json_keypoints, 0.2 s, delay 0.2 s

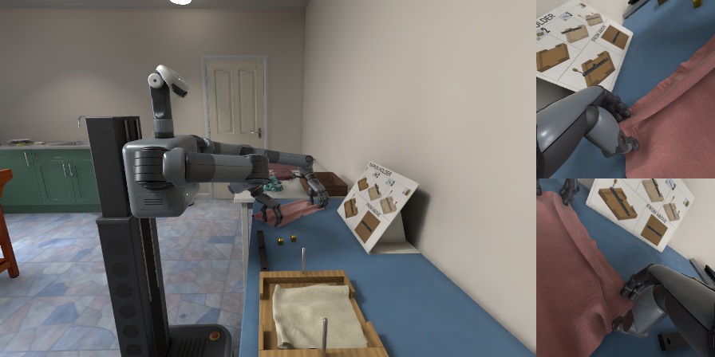R 426 189 18, 1 -1 -100, 91 -42 1, 43, tips 17 17 124, 26 75 126, 6 78 125, -16 80 122. L 678 393 18, 2 -1 -100, -57 82 -2, 41, tips 17 -19 125, 26 -75 126, 6 -79 125, -15 -79 123. Base. Camera 368 -918 502, 4 97 -25, 100 -4 0
{"right": {"points": [424.5, 190.0, 138.2, 397.0, 202.8, 17.8, 454.6, 176.0, 18.5], "thumb": [16.5, 16.7, 124.3], "index": [26.1, 75.4, 126.2], "middle": [5.6, 78.0, 125.5], "ring": [-15.5, 79.9, 122.3]}, "left": {"points": [675.2, 394.0, 137.7, 660.5, 418.3, 17.2, 695.1, 367.9, 18.3], "thumb": [16.6, -19.0, 124.7], "index": [26.0, -74.7, 125.6], "middle": [5.6, -78.6, 125.2], "ring": [-15.4, -79.0, 122.7]}, "base": [0.0, 0.0, 0.000]}

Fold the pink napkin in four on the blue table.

{"right": {"points": [433.1, 191.4, 174.9, 392.2, 205.1, 54.6, 476.2, 179.1, 55.2], "thumb": [16.6, 4.7, 122.8], "index": [27.6, 88.1, 124.2], "middle": [5.6, 88.5, 124.5], "ring": [-16.5, 86.9, 121.3]}, "left": {"points": [680.7, 388.6, 134.0, 655.0, 427.2, 13.5, 709.0, 348.7, 14.6], "thumb": [16.8, 2.7, 121.8], "index": [27.6, -88.7, 124.3], "middle": [5.6, -87.1, 123.9], "ring": [-16.4, -87.0, 120.7]}, "base": [0.1, 0.0, -0.001]}
